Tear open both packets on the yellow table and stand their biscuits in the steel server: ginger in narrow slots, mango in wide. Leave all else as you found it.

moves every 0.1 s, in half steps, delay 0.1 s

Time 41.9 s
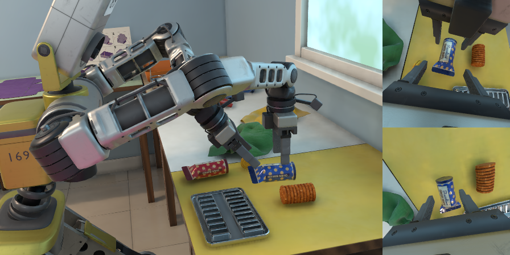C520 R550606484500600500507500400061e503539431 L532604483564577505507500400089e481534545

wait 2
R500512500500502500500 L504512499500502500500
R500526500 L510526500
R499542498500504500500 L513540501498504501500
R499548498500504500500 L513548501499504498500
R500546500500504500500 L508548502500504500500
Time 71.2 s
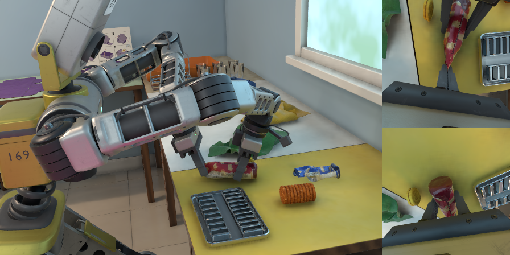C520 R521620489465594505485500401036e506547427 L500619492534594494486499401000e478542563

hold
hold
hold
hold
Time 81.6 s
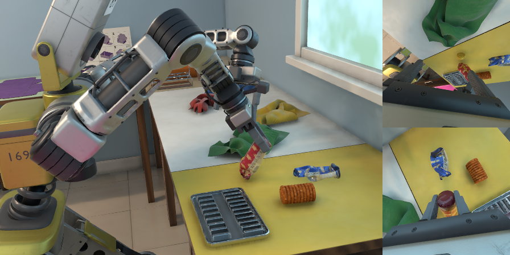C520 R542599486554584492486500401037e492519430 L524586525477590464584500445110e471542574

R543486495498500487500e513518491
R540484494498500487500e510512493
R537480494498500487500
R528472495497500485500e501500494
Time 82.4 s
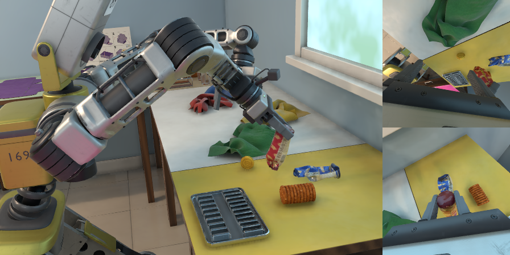C520 R556590484569572490486500401037e494522428 L524586525477590464584500445110e471542574

R500498500
hold
hold
hold
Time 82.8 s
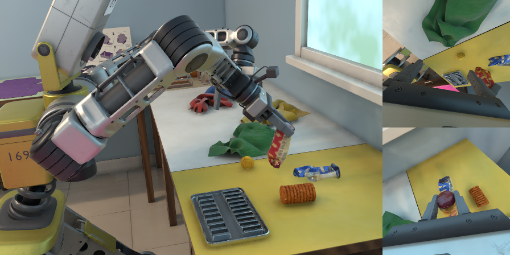C520 R556588484570570490486500401037e494521428 L525586525477590464584500445110e471542574

hold
hold
hold
hold
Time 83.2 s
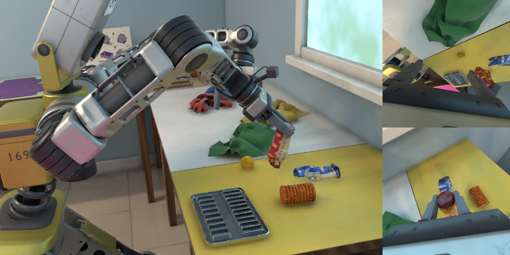C520 R556588484570570490486500401037e494521428 L524586525477590464584500445110e471542574

hold
hold
hold
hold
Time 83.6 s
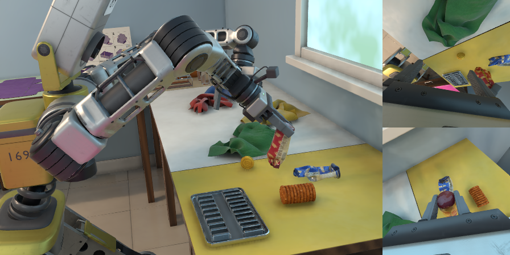C520 R556588484570571490486500401037e494521428 L524586525477590464584500445110e471542574

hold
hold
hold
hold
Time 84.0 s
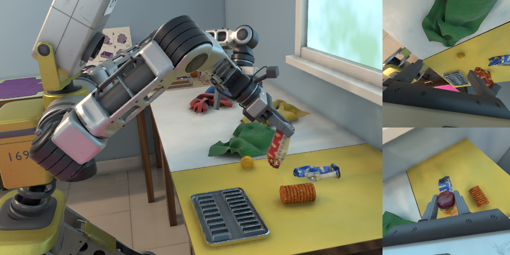C520 R556588484570571490486500401037e494521428 L524586525477590464584500445110e471542574

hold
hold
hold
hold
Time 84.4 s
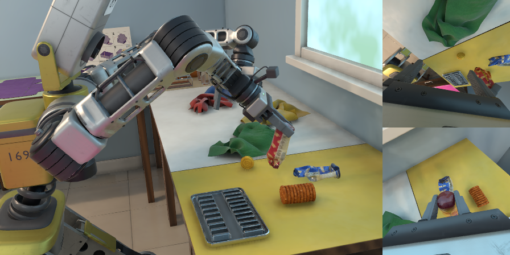C520 R556588484570571490486500401037e494521428 L524586525477590464584500445110e471542574

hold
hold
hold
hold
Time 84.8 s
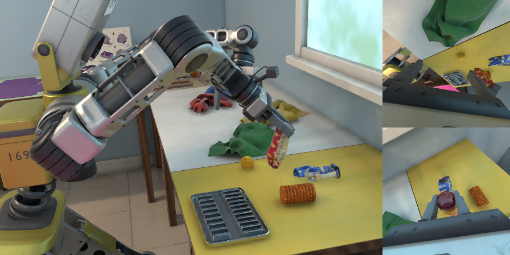C520 R556588484570571490486500401037e494521428 L524586525477590464584500445110e471542574

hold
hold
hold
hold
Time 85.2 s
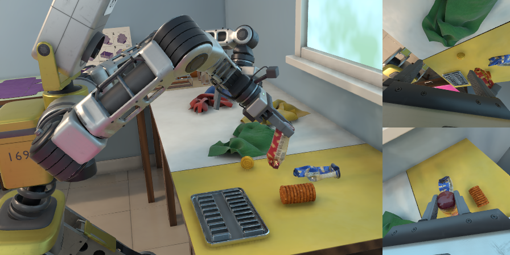C520 R556588484570571490486500401037e494521428 L524586525477590464584500445110e471542574

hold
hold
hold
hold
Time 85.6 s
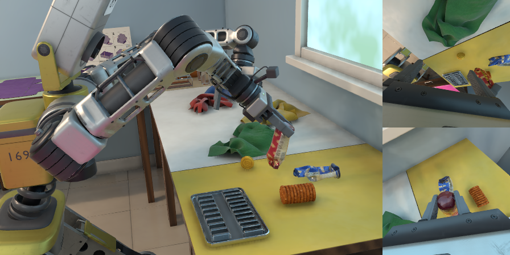C520 R556588484570571490486500401037e494521428 L524586525477590464584500445110e471542574

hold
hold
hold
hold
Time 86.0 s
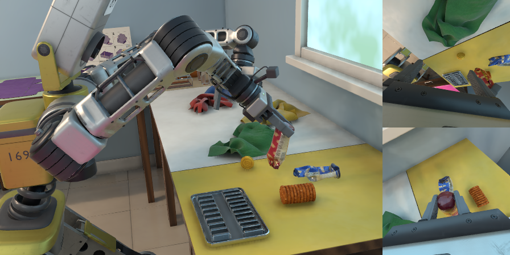C520 R556588484570571490486500401037e494521428 L524586525477590464584500445110e471542574

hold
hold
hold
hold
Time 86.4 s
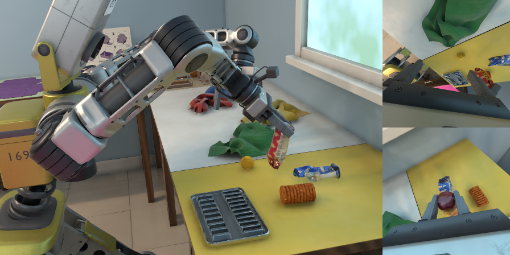C520 R556588484570571490486500401037e494521428 L524586525477590464584500445110e471542574

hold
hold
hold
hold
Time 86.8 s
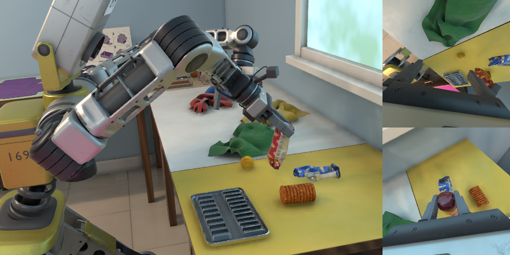C520 R556588484570571490486500401037e494521428 L524586525477590464584500445110e471542574

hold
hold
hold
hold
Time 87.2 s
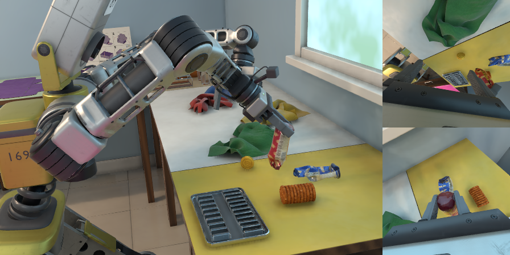C520 R556588484570571490486500401037e494521428 L524586525477590464584500445110e471542574

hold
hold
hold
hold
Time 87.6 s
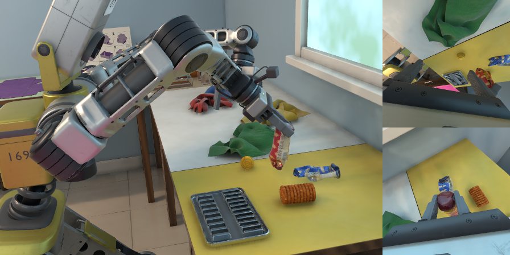C520 R556588484570571490486500401037e494521428 L524586525477590464584500445110e471542574

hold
R494500502499500496500
R484500501498500489500
R467500506498500480500
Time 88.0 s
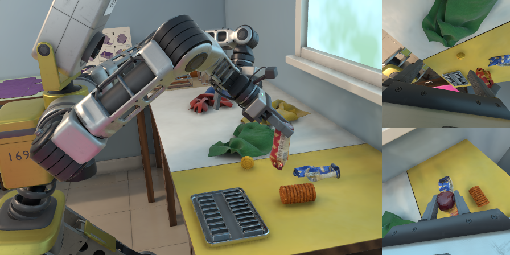C520 R555588484572569490486500401037e494521428 L525586525477590464584500445110e471542574

R454498507496500469500
R448500509493500466500
R450500508494500467500
R460500506496500476500
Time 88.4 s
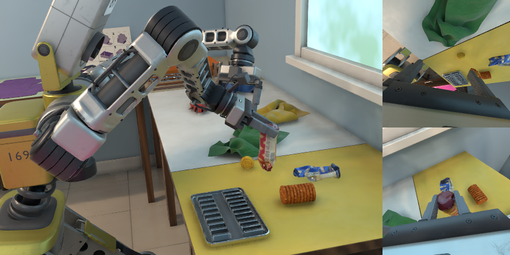C520 R545588486585551488486500401037e490517434 L524586525477590464584500445110e471542574

R475502503497502485500
R487516502500502493500
R494520502e515520507
R506468498500500500500e508498473
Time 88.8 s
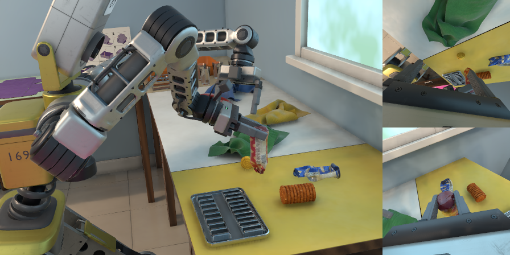C520 R540590487590543487485500401037e488517441 L524586525477590464584500445110e471542574

R515420497
R504476499
R489560502
R497522502
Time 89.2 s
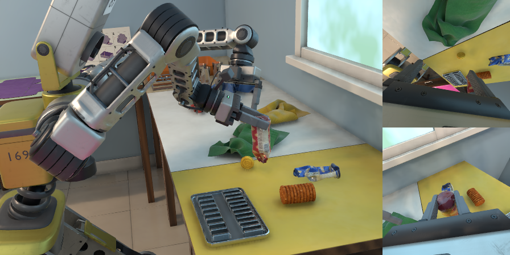C520 R541585486589543487485500401037e489516436 L524586525477590464584500445110e471542574

R509442499e480472478
R502480499e491488494
R488562501e514526527
R498522501
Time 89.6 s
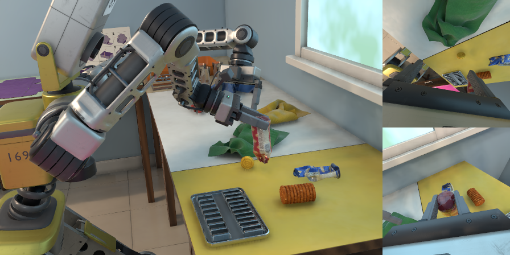C520 R541585486589543487485500401037e488516436 L524586525477590464584500445110e471542574

R509440499
R502478499
R488570501e517530532
R488574504
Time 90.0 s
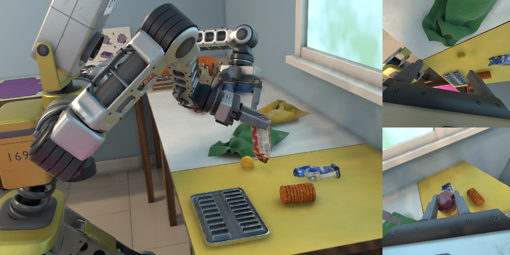C520 R541585486589543487485500401037e489516436 L524586525477590464584500445110e471542574

R494522502
R499496498
hold
L500500500
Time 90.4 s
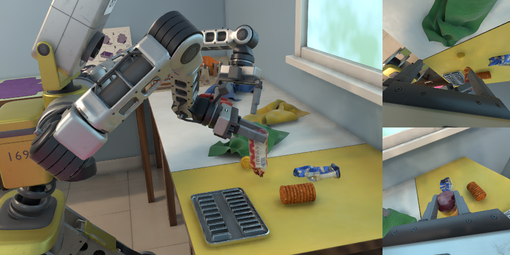C520 R540591486590543487485500401037e490520440 L524586525477590464584500445110e471542574

hold
hold
hold
hold
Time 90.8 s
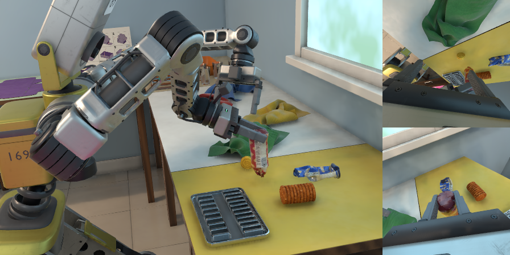C520 R540591486589543487485500401037e490520440 L524586525477590464584500445110e471542574

hold
hold
hold
hold
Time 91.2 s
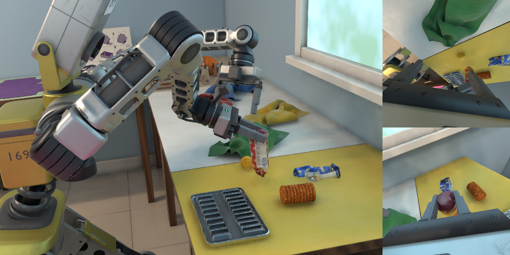C520 R540591486589543487485500401037e490520440 L524586525477590464584500445110e471542574

hold
hold
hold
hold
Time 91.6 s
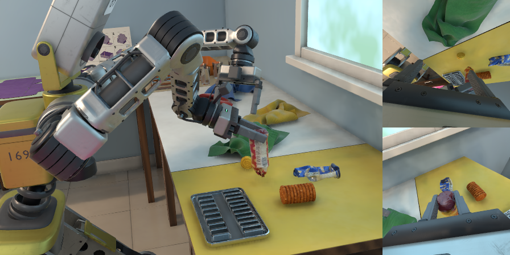C520 R540591486589543487485500401037e490520440 L524586525477590464584500445110e471542574

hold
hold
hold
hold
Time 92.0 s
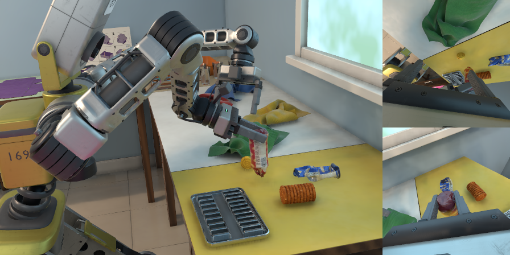C520 R540591487589543487485500401037e490520440 L524586525477590464584500445110e471542574

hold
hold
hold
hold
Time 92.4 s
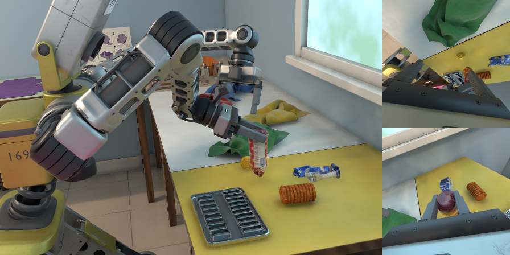C520 R540591486589543487485500401037e490520440 L524586525477590464584500445110e471542574

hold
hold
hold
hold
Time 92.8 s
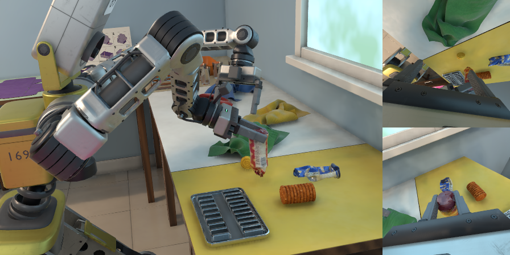C520 R540591486589543487485500401037e490520440 L524586525477590464584500445110e471542574

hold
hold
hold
R500500500502500506500 L498500518505504497496
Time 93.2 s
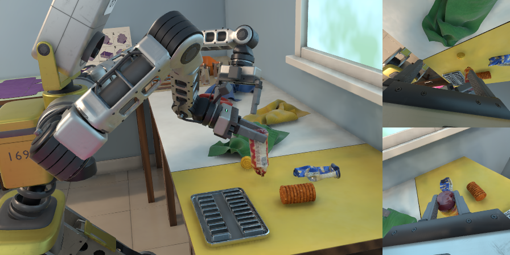C520 R540591486589543487485500401037e490520440 L524586525477590464584500445110e471542574

R503504501502500513500 L493502543509512492500
R503508498504500527500 L486502582517524483496
R505512497506500540500 L481504613525536476500
R504512495507498549500 L474504610528540471497
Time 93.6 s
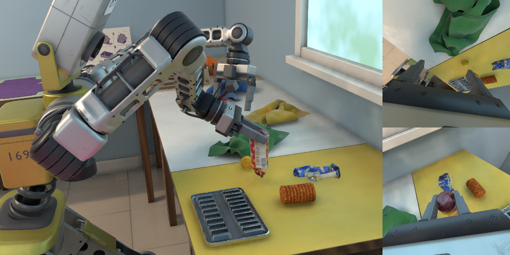C520 R541593486583555488485500401037e492520436 L522587538481595475576498435102e468541578

R503516498508498550500 L467510583530542470500e435486550
R501524497509500548500 L455518519528542466500e441488541
R501532497507500546500 L443524457525542466500
R499538498507500549500 L436526418521542464500
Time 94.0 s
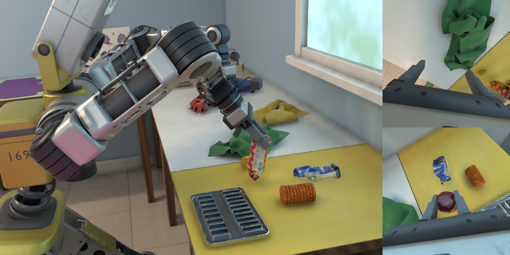C520 R541597486558581492486500401037e496523426 L514590549501600499552498415099e455540589

R497542499507500549500 L431528404517542461500
R496542501509500548500 L430530398513542459500
R496542501509500548500 L430530395510542459500e517480479
R497540499506500544500 L443530393507540461500e540476460
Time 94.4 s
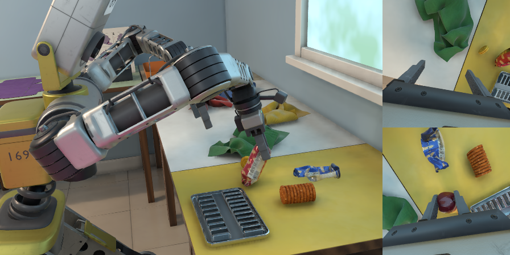C520 R541605486525597497486500401037e501533422 L500596528532595507523499403099e452538590

R496538501506500540500 L464530396505538465500e563480440
R494536502506500537500 L508534399500532471500e577496425
R496536501507500534500 L552538403499524477500
R496536501506500533500 L580540408497520482500
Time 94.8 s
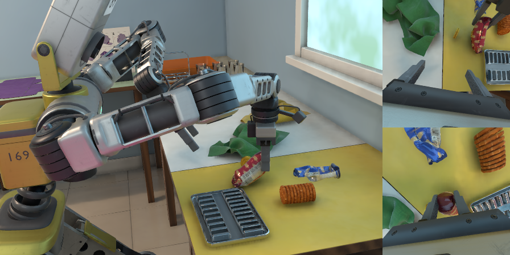C520 R540613486496600501485500401037e505545424 L497602506555584498497500400099e464534578

R496534501504500531500 L587538415499516484500
R497524502503500522500 L571528437499512488500e543524446
R498514501502500513500 L546518461499508491500
R500506500 L522508482
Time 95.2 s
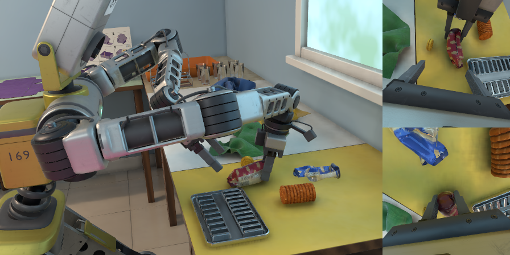C520 R539620486476597504486500401037e507554428 L513609491562578491486500401099e477540563

R500502500499500503500 L509504496
R500500500
hold
hold
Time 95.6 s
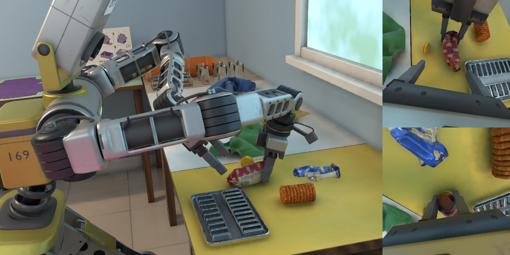C520 R539620486474597504486500401037e507556429 L514610489563577491486500401099e479541562

L500500500
hold
hold
hold
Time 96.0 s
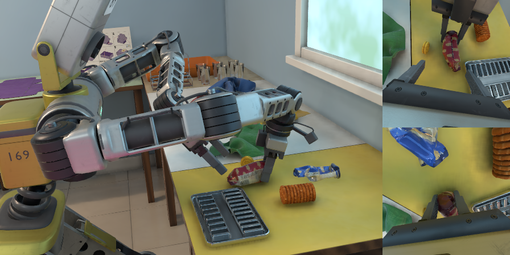C520 R539620486474597504486500401037e507556429 L514610489563577491486500401099e479541562

hold
hold
hold
hold
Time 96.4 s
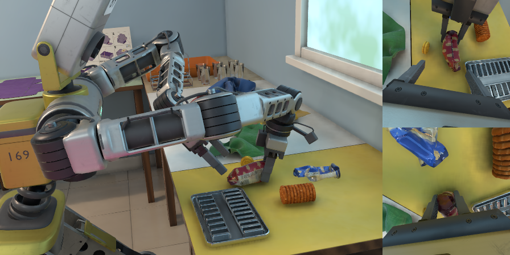C520 R539620486475597504486500401037e507556429 L514610489563577491486500401099e479541562

hold
hold
hold
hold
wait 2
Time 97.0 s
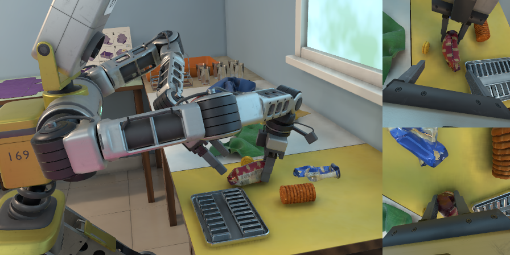C520 R539620486475597504486500401037e507556429 L514610489563577491486500401099e479541562

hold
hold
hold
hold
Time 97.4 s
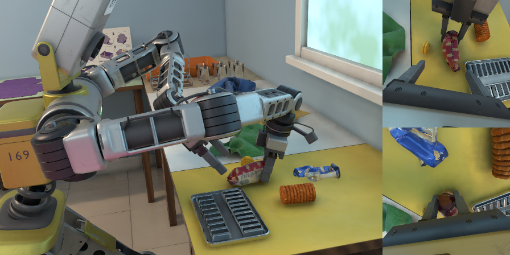C520 R539620486475597504486500401037e507556429 L514610489563577491486500401099e479541562

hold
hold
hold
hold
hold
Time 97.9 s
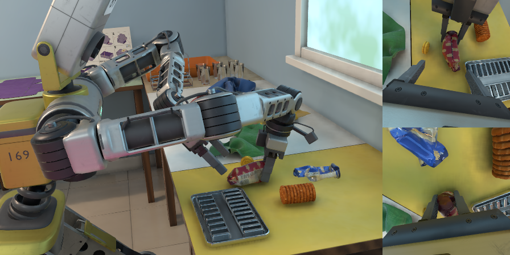C520 R539620486475597504486500401037e507556429 L514610489563577491486500401099e479541562

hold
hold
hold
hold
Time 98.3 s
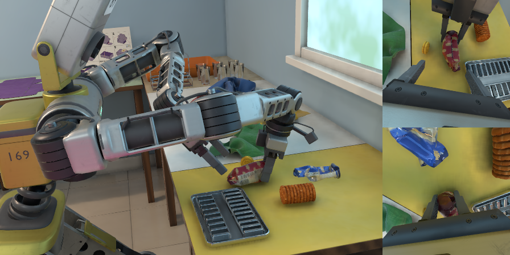C520 R539620486475597504486500401037e507556429 L514610489563577491486500401099e479541562

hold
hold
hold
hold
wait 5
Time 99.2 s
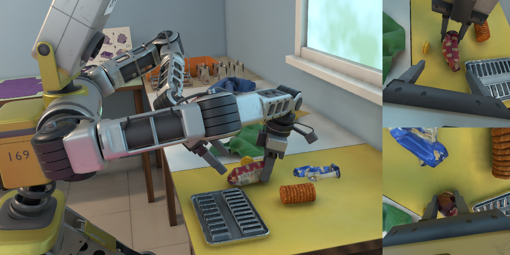C520 R539620486475597504486500401037e507556429 L514610489563577491486500401099e479541562

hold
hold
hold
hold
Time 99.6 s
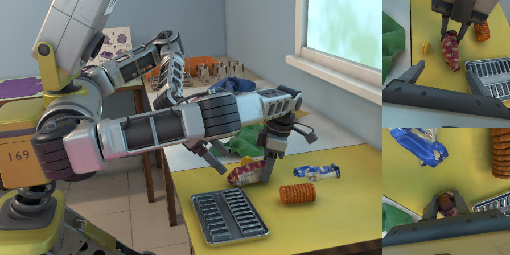C520 R539620486475597504486500401037e507556429 L514610489563577491486500401099e479541562

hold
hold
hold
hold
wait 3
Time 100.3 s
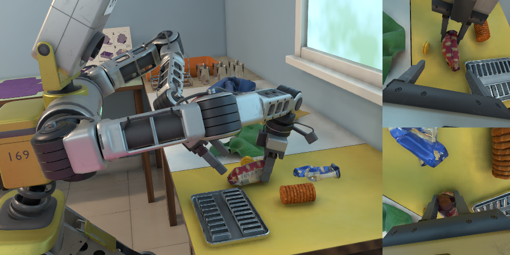C520 R539620486475597504486500401037e507556429 L514610489563577491486500401099e479541562

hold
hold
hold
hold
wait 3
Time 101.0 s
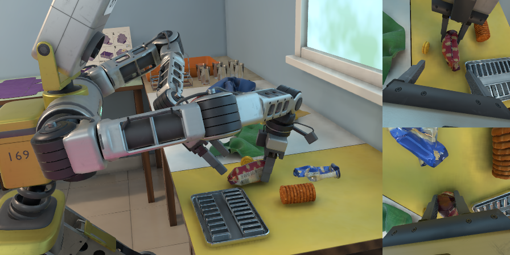C520 R539620486475597504486500401037e507556429 L514610489563577491486500401099e479541562

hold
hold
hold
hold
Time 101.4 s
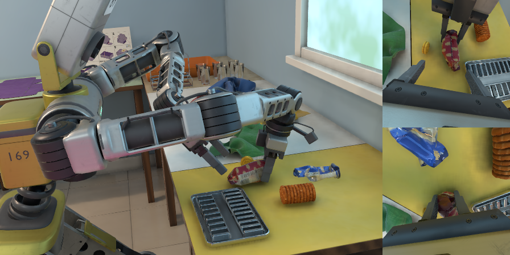C520 R539620486475597504486500401037e507556429 L514610489563577491486500401099e479541562

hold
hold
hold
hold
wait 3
